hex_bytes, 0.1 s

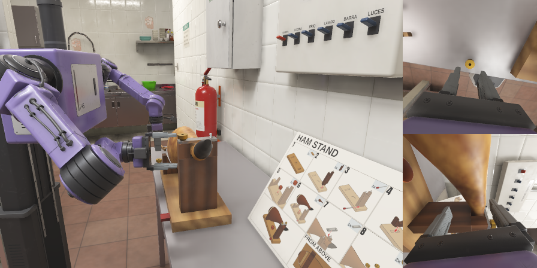R -92 262 802, 100 1 6, 0 -99 16, 87. L -219 388 1248, 0 100 0, 25 0 -97, 44. Base. Camera 469, 0 25 97, 100 1 0

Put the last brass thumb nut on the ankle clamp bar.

80080080080080080011C8037F786580080080088A800800800
